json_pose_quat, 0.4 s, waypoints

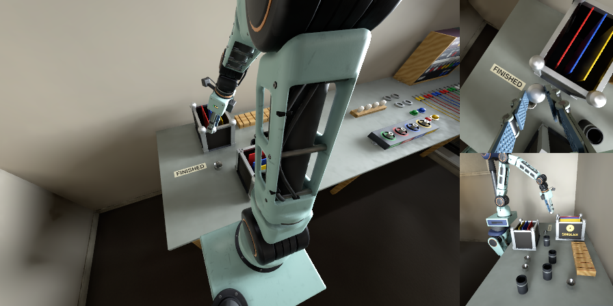R 492 6 244, 23 23 -95, 73 -68 2, 35. Base. Head -20 52. Camera -10 109 699, 58 -21 -79, -34 -94 0
{"arm": {"position": [0.492, 0.006, 0.244], "rotation": [0.058, -0.904, -0.394, -0.154], "gripper": 0.035}, "base": [0.000, 0.000, 0.000], "head": [-0.348, 0.908]}

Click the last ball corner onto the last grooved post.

{"arm": {"position": [0.404, -0.055, 0.229], "rotation": [0.068, -0.876, -0.456, -0.142], "gripper": 0.000}}
